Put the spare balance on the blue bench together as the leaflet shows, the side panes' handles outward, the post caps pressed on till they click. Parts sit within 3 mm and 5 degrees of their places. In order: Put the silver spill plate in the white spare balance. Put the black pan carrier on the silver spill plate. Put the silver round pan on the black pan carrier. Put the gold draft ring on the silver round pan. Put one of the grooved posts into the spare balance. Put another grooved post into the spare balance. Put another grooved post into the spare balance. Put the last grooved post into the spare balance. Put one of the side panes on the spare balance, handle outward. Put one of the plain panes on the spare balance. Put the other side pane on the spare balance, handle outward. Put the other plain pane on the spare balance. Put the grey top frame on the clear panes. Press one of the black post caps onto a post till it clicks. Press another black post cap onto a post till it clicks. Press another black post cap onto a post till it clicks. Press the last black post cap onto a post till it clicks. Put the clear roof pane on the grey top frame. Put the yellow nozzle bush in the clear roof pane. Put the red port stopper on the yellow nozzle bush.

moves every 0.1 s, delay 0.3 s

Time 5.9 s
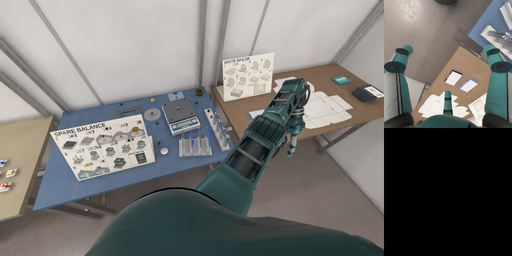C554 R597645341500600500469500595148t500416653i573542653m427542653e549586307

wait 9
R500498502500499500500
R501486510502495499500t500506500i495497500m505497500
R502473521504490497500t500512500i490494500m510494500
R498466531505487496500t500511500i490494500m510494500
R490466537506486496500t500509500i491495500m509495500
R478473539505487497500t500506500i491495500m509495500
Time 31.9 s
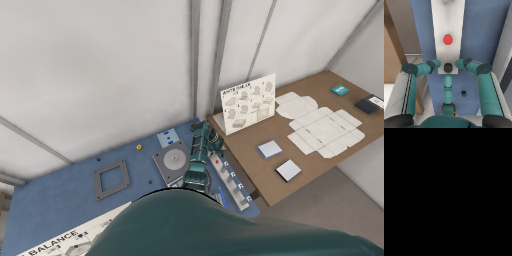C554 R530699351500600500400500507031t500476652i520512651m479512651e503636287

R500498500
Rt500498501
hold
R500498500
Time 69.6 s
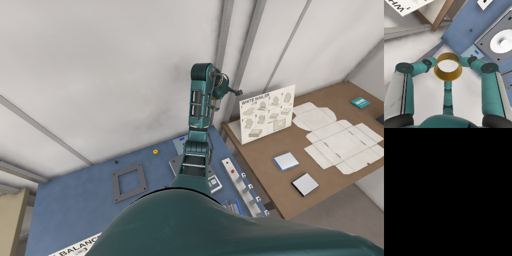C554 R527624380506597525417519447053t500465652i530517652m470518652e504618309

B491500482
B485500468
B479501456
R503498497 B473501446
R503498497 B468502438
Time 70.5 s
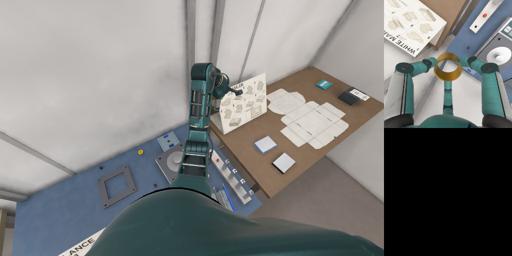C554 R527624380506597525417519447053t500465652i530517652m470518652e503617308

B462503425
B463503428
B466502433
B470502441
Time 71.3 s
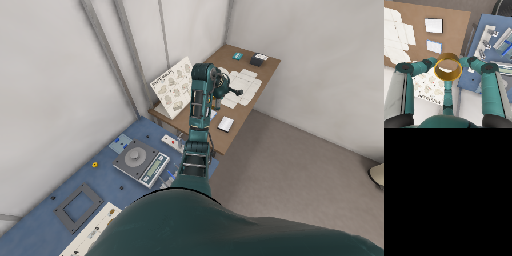C554 R527624380505597525417518447053t500465652i530517652m470518652e503618309

R497500502 B494500496
R497501502 B488500508
B474500520
B460499532
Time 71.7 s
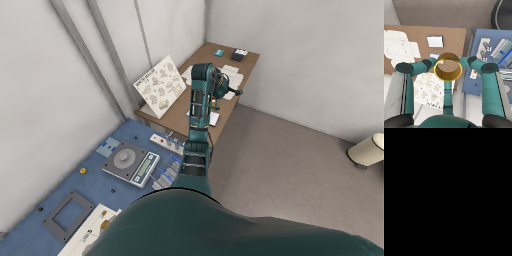C554 R527624380505597525417518447053t500465652i530517652m470518652e503618309

B449498542
R501495491 B442498547
B439498548
R500500501 B441497548
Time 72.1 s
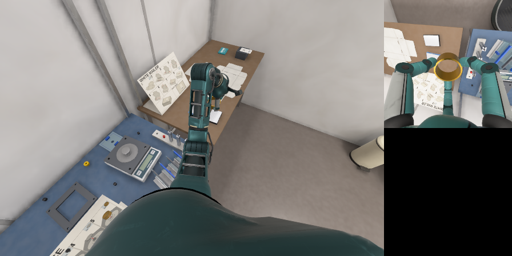C554 R527625379506597524417518447053t500465652i530517652m470518652e504617303

B447498544
B456498535
B469499524
R500501502 B484499513
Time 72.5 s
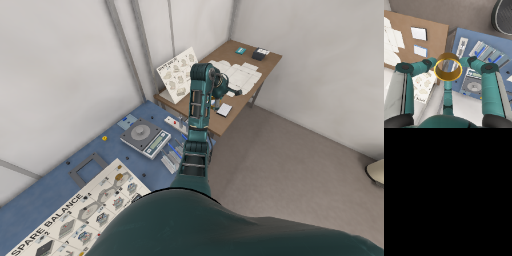C554 R526624380506597525417519447053t500465652i530517652m470518652e503618310

R500502503 B499500507
B513500513
B526500526
B538501540
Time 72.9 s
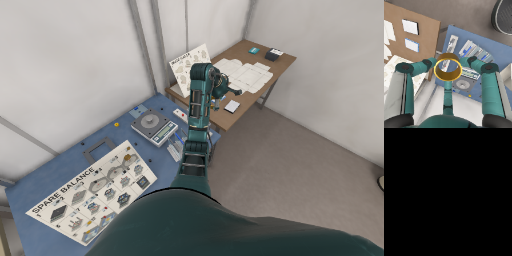C554 R526623381506596526417519447053t500465652i530517652m470518652e503618311

R496501504 B548502553
B556502562
B561503568
B564504574
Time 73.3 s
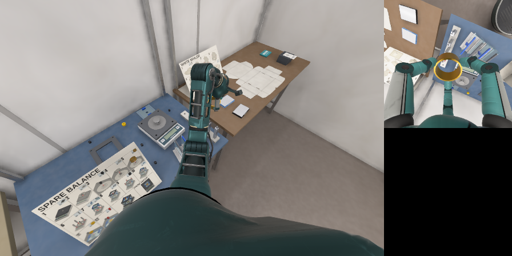C554 R526624380505597525417518447053t500465652i530517652m470518652e502618310

R498500501 B565504574
B562504569
B557503564
B549503556
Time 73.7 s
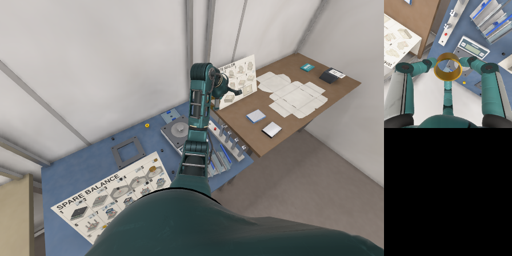C554 R526624380505597525417518447053t500465652i530517652m470518652e503617309

B539502544
R502498495 B528501531
B515500515
R505498495
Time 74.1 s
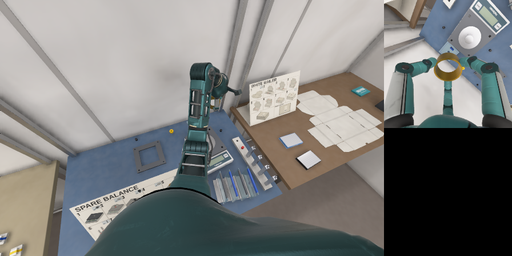C554 R526624380506597525417519447053t500465652i530517652m470518652e504617308

hold
hold
hold
hold
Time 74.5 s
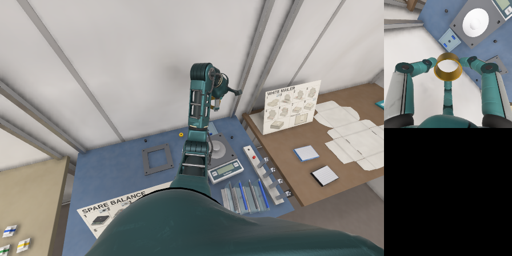C554 R527625380506597525417519447053t500465652i530517652m470518652e504617308

hold
R499500501
hold
hold
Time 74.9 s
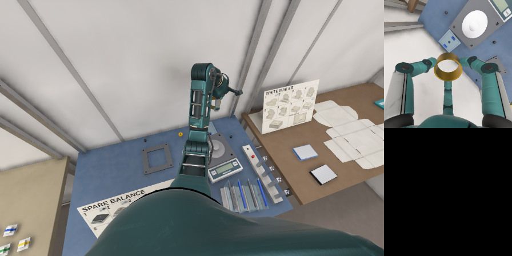C554 R527624380506597525417519447053t500465652i530517652m470518652e503618309

R503513494499505501500
R504527490497510503500
R505537486496514504500i486493496
R506541484496516504500
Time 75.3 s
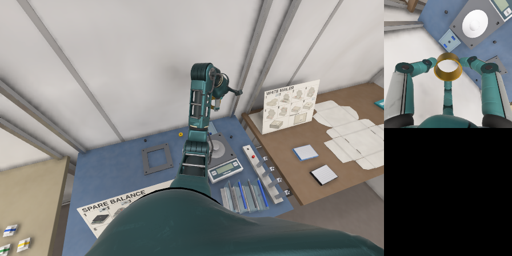C554 R526624380506597525417519447053t500465652i530517652m470518652e503617309

R508543483496516504500
R508543482495516504500
R507543482495517504500
R506544483495517503500
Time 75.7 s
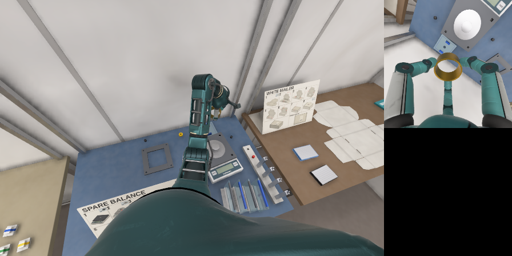C554 R529638374505598520408512462053t500465652i530517652m470518652e504623303

R507545484494516503500i486493496
R507545484494516503500i486493496
R506546484494515502500i486493496
R506545486495513501500i486493495
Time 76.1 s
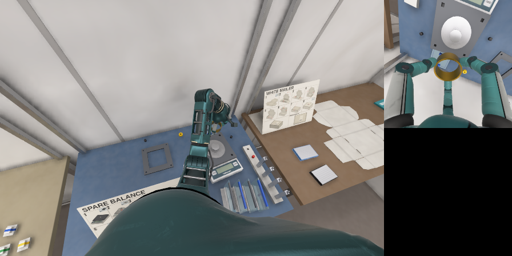C554 R532657367503599512401505486053t500465652i530517652m470518652e504628298

R504538490496509501500i486493495
R501529495i486493495
R500516499499501500500i486494496
Ri486494496
